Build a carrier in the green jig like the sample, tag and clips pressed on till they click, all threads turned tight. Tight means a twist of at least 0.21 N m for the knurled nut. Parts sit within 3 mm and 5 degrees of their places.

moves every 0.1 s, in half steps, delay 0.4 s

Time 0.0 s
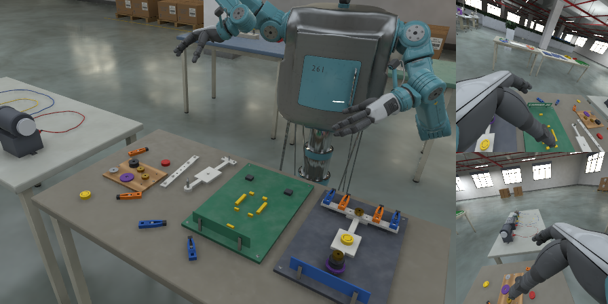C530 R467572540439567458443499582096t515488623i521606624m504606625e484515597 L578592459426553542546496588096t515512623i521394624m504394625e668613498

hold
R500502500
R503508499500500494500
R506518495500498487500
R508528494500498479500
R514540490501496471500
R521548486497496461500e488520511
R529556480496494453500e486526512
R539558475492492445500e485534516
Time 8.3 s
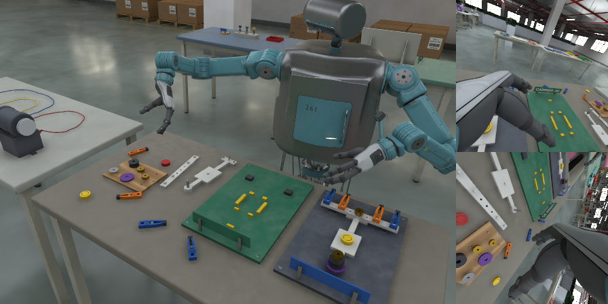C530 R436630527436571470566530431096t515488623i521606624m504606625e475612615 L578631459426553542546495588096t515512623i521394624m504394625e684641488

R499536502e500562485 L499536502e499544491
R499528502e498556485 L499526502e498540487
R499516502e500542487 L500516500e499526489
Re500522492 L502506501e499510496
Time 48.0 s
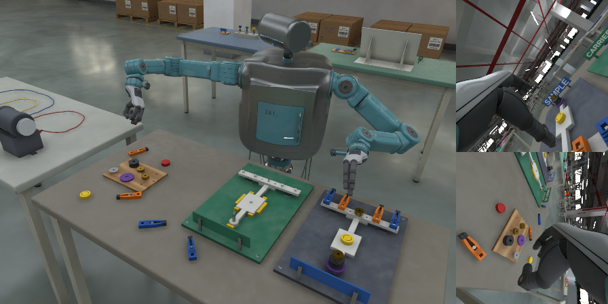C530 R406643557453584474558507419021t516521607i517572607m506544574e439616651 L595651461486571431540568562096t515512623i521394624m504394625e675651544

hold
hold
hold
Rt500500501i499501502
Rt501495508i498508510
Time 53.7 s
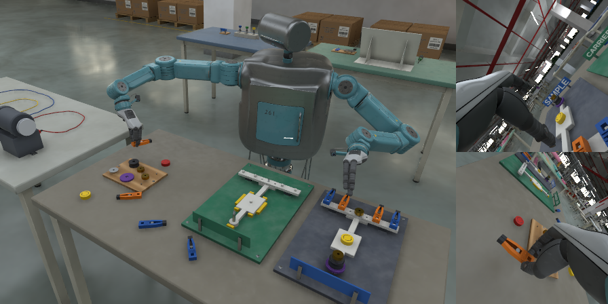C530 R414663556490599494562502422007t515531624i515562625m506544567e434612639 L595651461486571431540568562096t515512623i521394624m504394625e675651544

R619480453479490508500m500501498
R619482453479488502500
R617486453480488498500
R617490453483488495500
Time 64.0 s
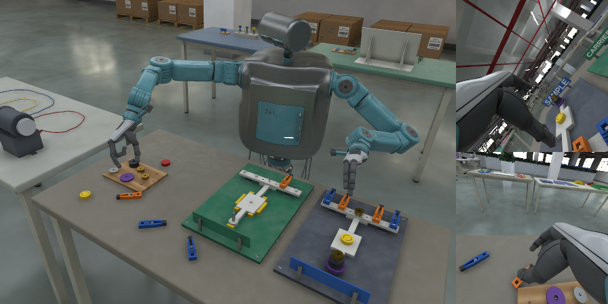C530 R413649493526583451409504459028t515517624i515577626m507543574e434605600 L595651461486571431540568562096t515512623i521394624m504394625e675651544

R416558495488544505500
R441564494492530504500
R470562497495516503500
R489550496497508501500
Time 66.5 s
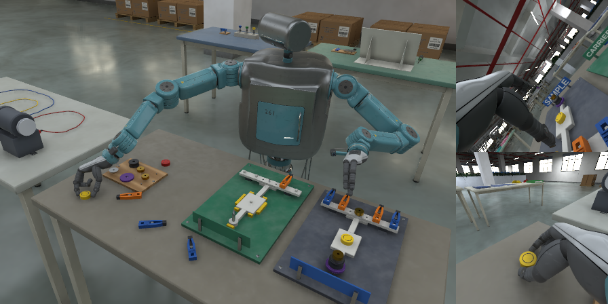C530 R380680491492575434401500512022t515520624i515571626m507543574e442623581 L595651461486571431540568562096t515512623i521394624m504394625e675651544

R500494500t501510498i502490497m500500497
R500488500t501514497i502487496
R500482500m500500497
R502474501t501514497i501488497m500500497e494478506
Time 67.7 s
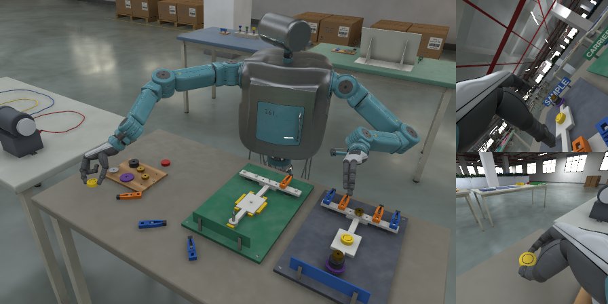C530 R394663489496574433400499505018t515522624i515568625m507543567e437612590 L595651461486571431540568562096t515512623i521394624m504394625e675651544

R621484487501480498500e502492494
R621488487501480498500m500501498e506490487
R621490487500478500500
R623494488500480500500
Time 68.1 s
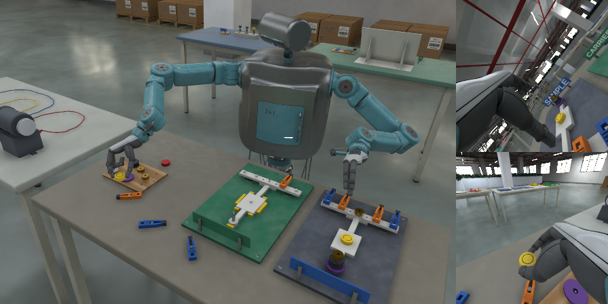C530 R420657487505574433400499491019t515522624i515568625m507544564e436608593 L595651461486571431540568562096t515512623i521394624m504394625e675651544

R623498488501480498500e516496463
R621498487501480498500e519492458
R621500487500480500500e522494455
R621502487500480500500e525498453
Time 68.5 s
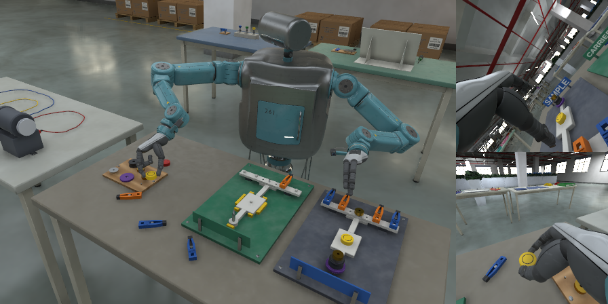C530 R446655485515574435403499477019t515522624i515568625m507545562e437607589 L595651461486571431540568562096t515512623i521394624m504394625e674651544

R621506487501480498500e531502449
R621510487501480498500e536504446
R621512487500480500500e543506442
R621516487500480500500e548510441
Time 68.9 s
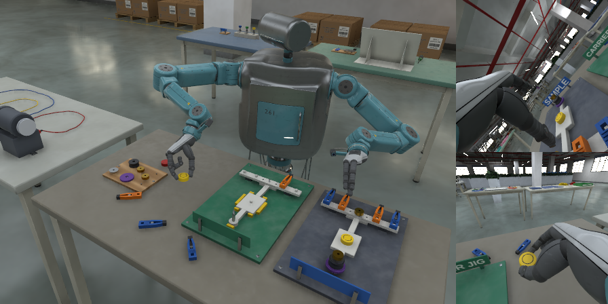C530 R473655482524574438407499463019t515522624i515568625m507545562e442606579 L595651461486571431540568562096t515512623i521394624m504394625e675651544

R619522489500480500500e551514443
R615528488501480498500e555518446
R598538488501484498500e552524455
R576546492498488499500e544530466
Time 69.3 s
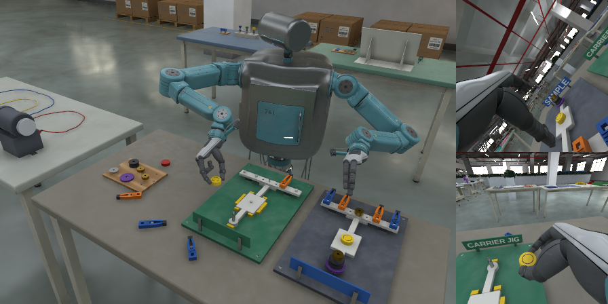C530 R500657480533575442413500450019t515522624i515568625m507545562e451607567 L595651461486571431540568562096t515512623i521394624m504394625e675651544

R543548497498492499500
R517544499
R502526501
hold
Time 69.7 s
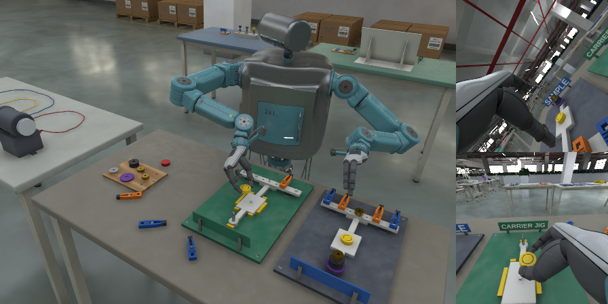C530 R521665478540574447420500440019t515522624i515568625m507545562e462612557 L596651461486571431540568562096t515512623i521394624m504394625e675651544

hold
hold
R498500499
R497502497
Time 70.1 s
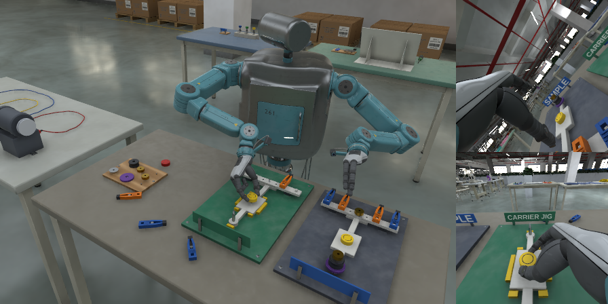C530 R523671478541574447421500439019t515522624i515568625m507545562e464617556 L595651461486571431540568562096t515512623i521394624m504394625e675651544

R497504497501500503500
R496508499
R498510499
R500512500
R500512500
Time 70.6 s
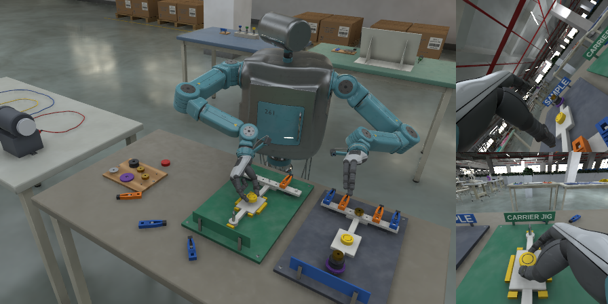C530 R523671478541574447421500439019t515522624i515568625m507545562e464617556 L595651461486571431540568562096t515512623i521394624m504394625e675651544

R500510500
hold
hold
Rt501512498i502489498
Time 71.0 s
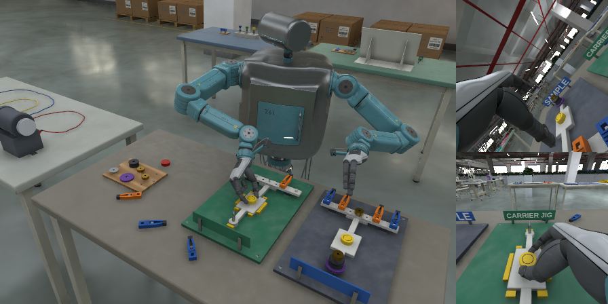C530 R523674478541575447421500439019t515522624i515567625m507545562e464618556 L596651461486571431540568562096t515512623i521394624m504394625e675651544

Rt501505499i501495499
Rt500499500i499500500
Ri500501500
R501498498t500498500i500502500
R500492500i500502500
R500484500t500496500i500504500
R504476501501500498500t499495500i500507500m500499505
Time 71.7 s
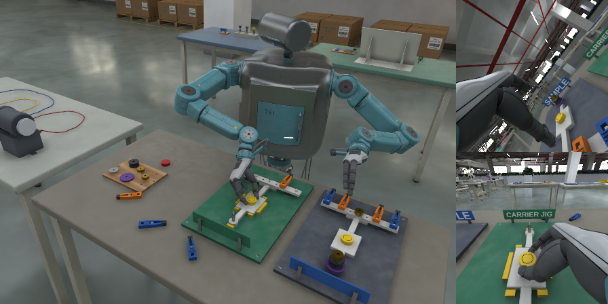C530 R523674478541575447421500439021t516521624i515568625m507545562e464618556 L595651461486571431540568562096t515512623i521394624m504394625e675651544

R517468512504500493500t499497500m500498507
R528470523508500488500m500499508
R528492523510500488500m499500506
R520518517507500492500m499500505
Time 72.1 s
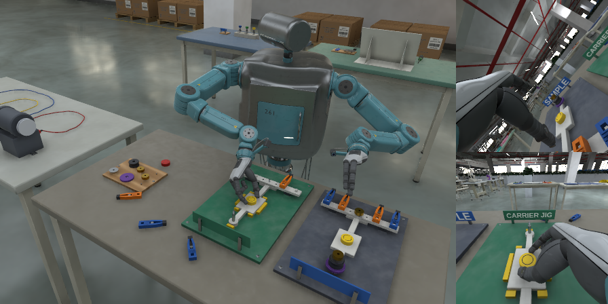C530 R523672478541575448421500439025t516518624i515572625m507545562e464617556 L595651461486571431540568562096t515512623i521394624m504394625e675651544

R510520507
Rm500500502
R502504501
hold
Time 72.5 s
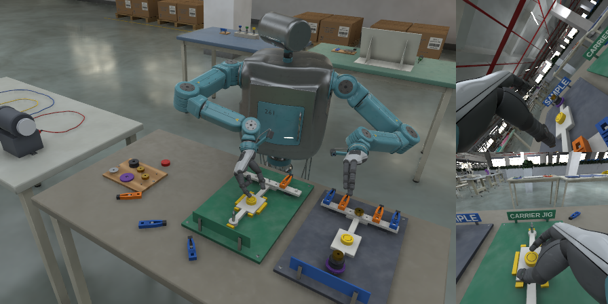C530 R528668482546574452421509439029t515516624i515577625m506544571e464617556 L595651461486571431540568562096t515512623i521394624m504394625e675651544

hold
R500508500
R500514500503500499500
R500518500
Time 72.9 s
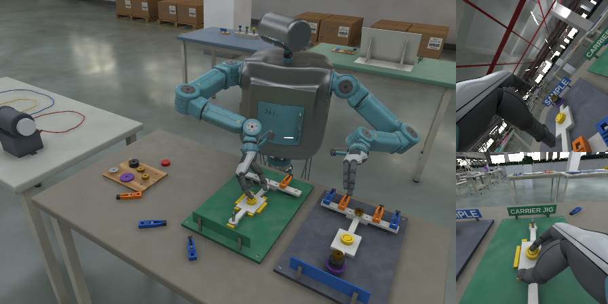C530 R529670482547574452421510439029t515516624i516577625m506544574e464618555 L595651461486571431540568562096t515512623i521394624m504394625e675651544

R502524501
R502528501i498502500
R504534501
R504536501i497504500
R503538503i496505501
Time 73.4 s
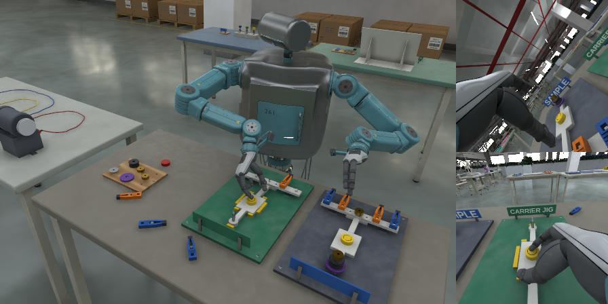C530 R528670482547573451421509439028t515516624i517575625m506544574e464618556 L595651462486571431540568561096t515512623i521394624m504394625e675651544

hold
R506536502i495506501
Ri495507501
Ri494507501
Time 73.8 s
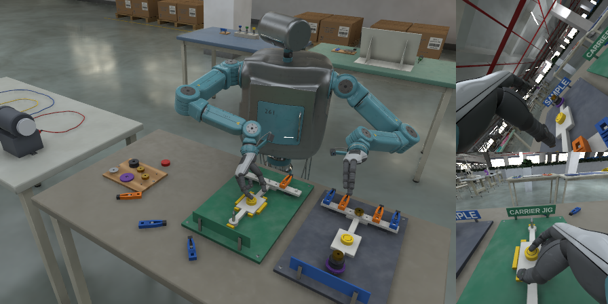C530 R528671482546573449421508439028t515516624i517574624m506544574e464620556 L595651462486571431540568561096t515512623i521394624m504394625e675651544

R506536502i494508501
R507520504505500497500
R508500507503500499500i494509501
R505488504501500498500i494507501e497508503
R499478502500500500500e494506505
R481458507498502506500i500498500
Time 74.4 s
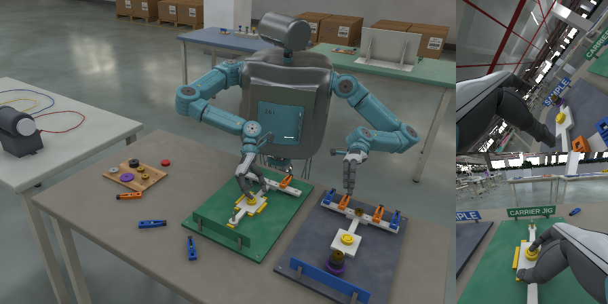C530 R528671482546573449421507439028t515516624i516575625m506544574e464620556 L596651462486571431540568561096t515512623i521394624m504394625e675651544

R456444514495506515500i502494499
R422448522489510528500
R394464530486512540500i502496499e455468536
R381482534484516543500e454474540
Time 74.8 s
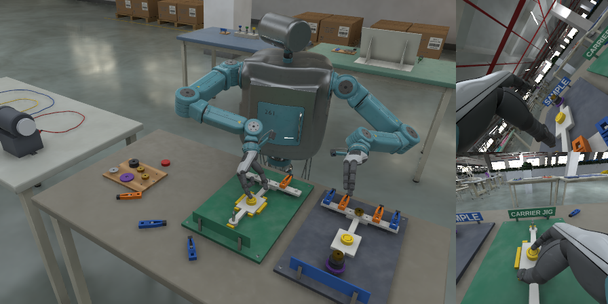C530 R529667483545573448421505439033t515516624i512584626m506544574e463620556 L595651461486571431540568562096t515512623i521394624m504394625e675651544

R381490534484518545500e458482539
R390498531486516544500e466492535
R401502528490516539500e471500533
R421506524492514531500e480502523
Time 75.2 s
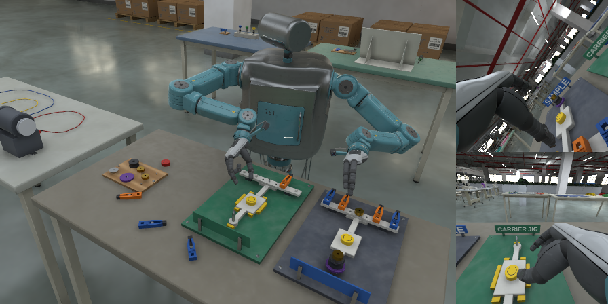C530 R510658488523576439418482446029t515516624i515577625m506543574e454613563 L595651461486571431540568561096t515512623i521394624m504394625e675651544

R442508518493510523500e486502517
R468504509496506513500
hold
hold
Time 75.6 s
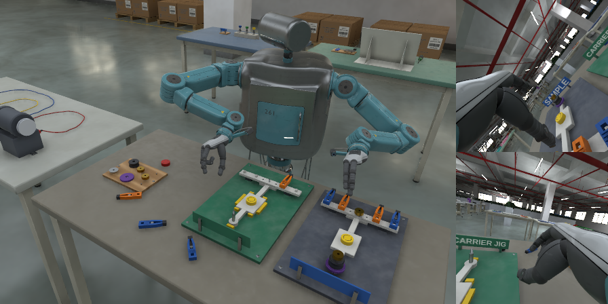C530 R486657494493572431422453459029t515516624i515577625m506544574e448612571 L595651461486571431540568562096t515512623i521394624m504394625e675651544

hold
hold
hold
R501502498
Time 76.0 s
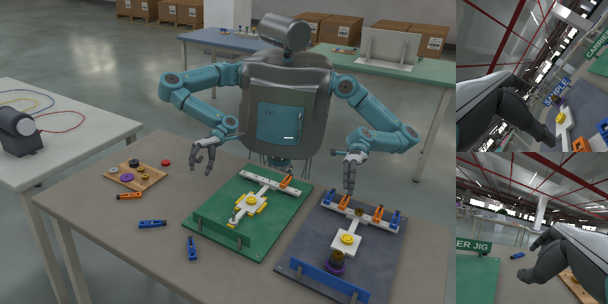C530 R480657496485569429425446463029t515516624i515577625m506544574e447612572 L595651461486571431540568561096t515512623i521394624m504394625e675651544

hold
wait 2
Ri500501501
Rt500495501i501507501m500500508
Rt500486502i504517502m499506528
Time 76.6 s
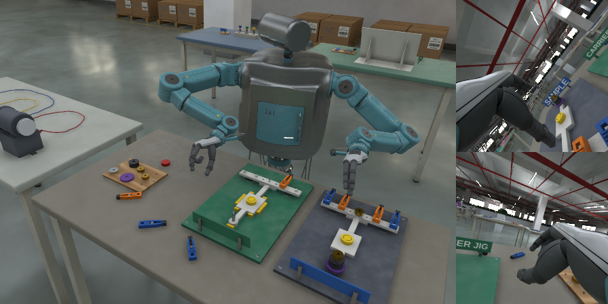C530 R480658496485569429425446463029t515516624i515577625m506544574e447612571 L595651461486571431540568562096t515512623i521394624m504394625e675651544

Rt500477500i506521500m499532546
Rt500477498i506518499m500554542
Ri506513497m501551523
Rm501536506
Ri502504499m501517500
hold
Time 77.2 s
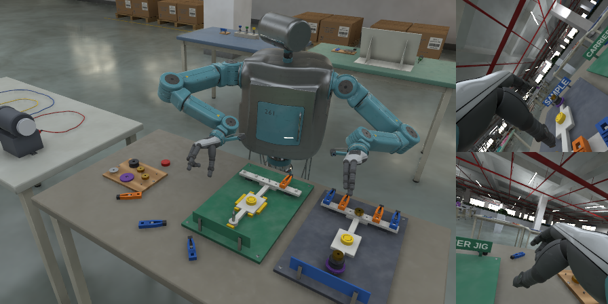C530 R480658496485569429425446463073t515495625i520598626m505569620e447612571 L595651461486571431540568562096t515512623i521394624m504394625e675651544

R491498503503506499500t500503501i500492501m500493500
R464494510512522495500t500509501i500488501m500488500
R433490515520542489500t500511501i500488501m500489500
R404488520528558484500t500512501i500489500m500489500e493482510
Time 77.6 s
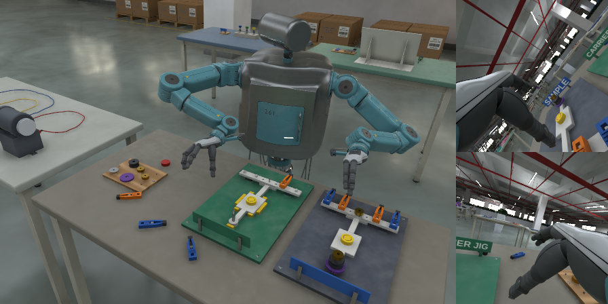C530 R480658496485569429425446463096t515488623i524606624m506605625e447612571 L595651461486571431540568562096t515512623i521394624m504394625e675651544

R385488525532566478500t500511500i500490500m500490500e492478512
R378488529533570475500t500510500i500496500m500495500e492482512
R375494530530568472500t500503500i500496500m500496500e492490512
R374498528527566468500t500503500e495492509
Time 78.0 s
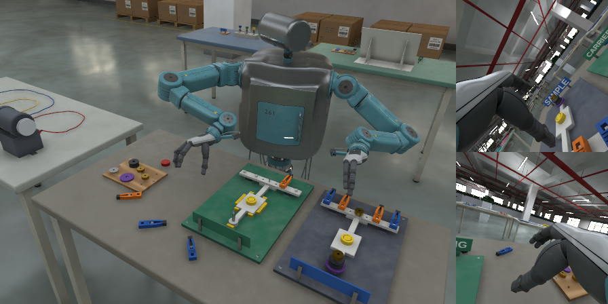C530 R466656499473579445413456479078t515499625i524592626m506593626e446610573 L595651461486571431540568562096t515512623i521394624m504394625e675651544

R374502528523564465500i500498500e499496502
R380508528519558466500t500499500e504500495
R387518526516552467500t500500499m500499500
R401532524511546472500t500505500i500497500m500496500
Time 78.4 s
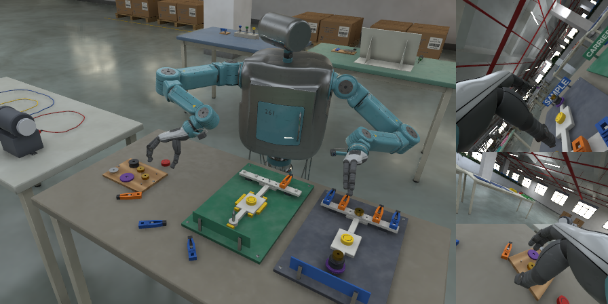C530 R439655506473594479405476518064t515507625i524585626m506586626e444608576 L595651461486571431540568562096t515512623i521394624m504394625e675651544

R418546521507536477500t500501500i500499500m500499500
R450550512504520487500t500501500m500501500
R480546504501508496500i500501500
R496528501
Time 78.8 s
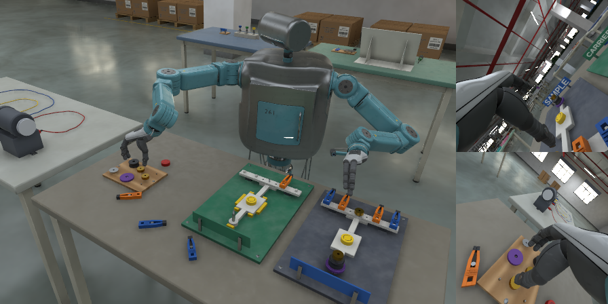C530 R417660513494600499415495553061t515508624i524584626m506584626e446609573 L595651461486571431540568562096t515512623i521394624m504394625e675651544

hold
hold
hold
hold
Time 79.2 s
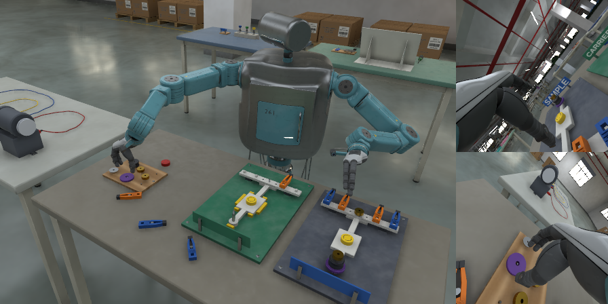C530 R410668514501600501421500561060t515509624i524584626m506585626e449614569 L595651461486571431540568562096t515512623i521394624m504394625e675651544

R500514500
R500530500
R501536498
R500536500498500499500
R500530500
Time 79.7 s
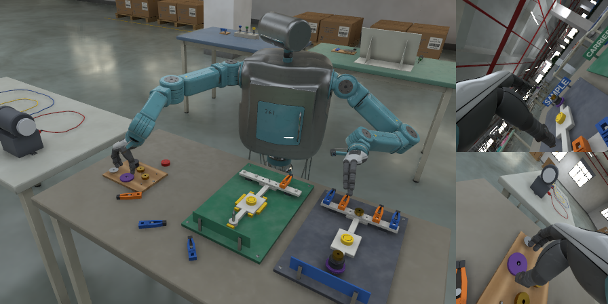C530 R410669515500600501421500561060t515509624i524584626m506585626e449614570 L595651461486571431540568562096t515512623i521394624m504394625e675651544

R500522500
R500510500
hold
R500506500
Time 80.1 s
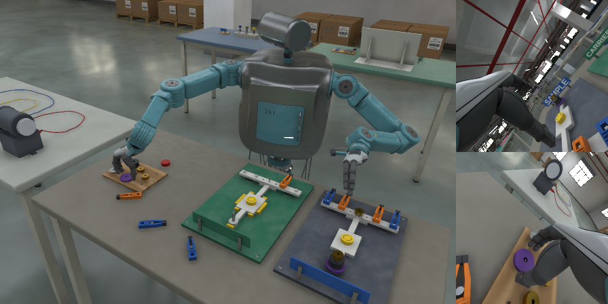C530 R410677514500600500421500561060t515509624i524584626m506585626e449618569 L595651461486571431540568562096t515512623i521394624m504394625e675651544

hold
Rt500503500i500498500m500497500
Rt500506500i500496500m500495500
R502506501500498500500i500495500
Ri500495500m500495500
Rt500505500i500495500m500495500
R499506502501502498500i500495500m500495500
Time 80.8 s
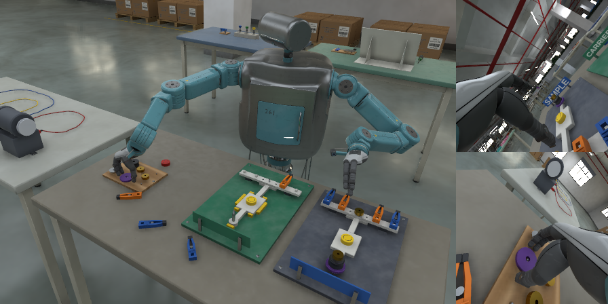C530 R410678514500600500421500561059t515510624i524584626m506585625e450618569 L596651461486571431540568562096t515512623i521394624m504394625e675651544

Ri500495500m500495500
Rt500504500i500494500m500495500
Rt500499500m501500500
Ri500494500m500501500
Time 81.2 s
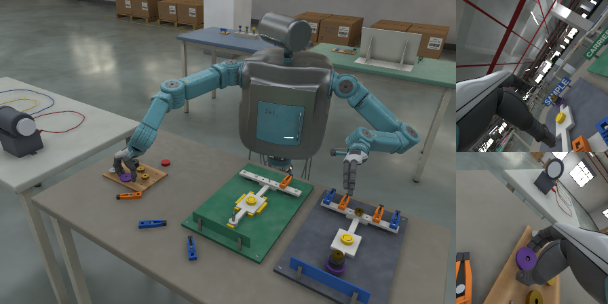C530 R411678514500600500420500560051t515513624i524579626m506579625e449618569 L596651461486571431540568562096t515512623i521394624m504394625e675651544

Ri499493500
Rt500503500i499497500m500499500
Rt500508499i499496499m500496499
Rt500510499i499495499m500495499
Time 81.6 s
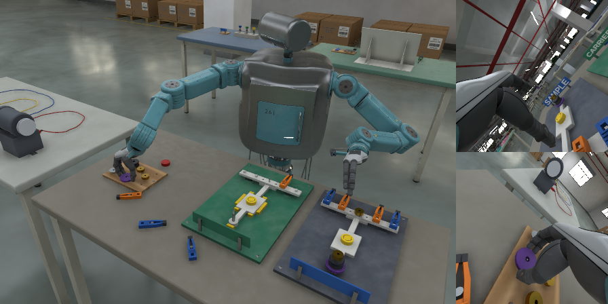C530 R410677515500600500421500561047t515514624i524576626m506576625e449618569 L596651461486571431540568562096t515512623i521394624m504394625e675651544

R503506499
R503500499i499494499
R502494501m500496499
R500486500
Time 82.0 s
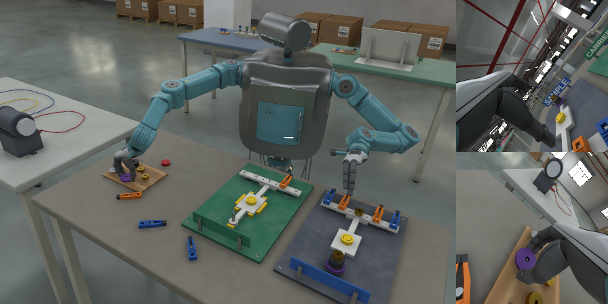C530 R410678514499600500421500561045t515515624i524576626m506575625e449618569 L596651461486571431540568562096t515512623i521394624m504394625e675651544

R503474499497498501500t501508499
R515452492491490508500e478468524
R532436485484480518500
R551438478475468528500
R566450470469460532500
